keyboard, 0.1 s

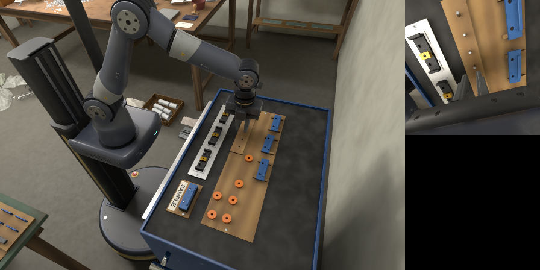R 98 637 601, -1 100 0, 93 1 -38, 18. Base. Camera 678, -5 74 67, 100 7 0

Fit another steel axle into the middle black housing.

> d3 w3
